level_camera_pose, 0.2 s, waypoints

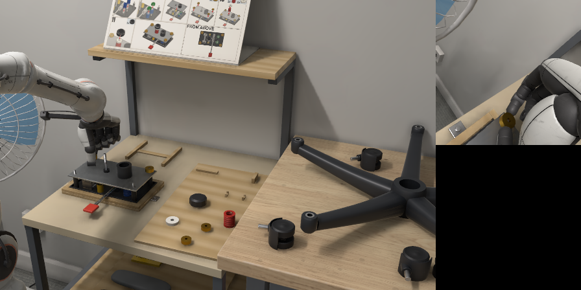R -361 728 1393, -1 100 5, -6 -5 100, 11, tips 24 42 154, 25 86 157, 9 62 105, -14 57 94, -30 55 84. Base. Camera 785, 0 44 90, 100 -1 0
R410682598499600505494495600011t500500500i500500500m500500500r500500500l500500500 B500500500

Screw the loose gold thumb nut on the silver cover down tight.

R410682598500600505494495600007t500503500i500499499m500499495r500500496l501501496
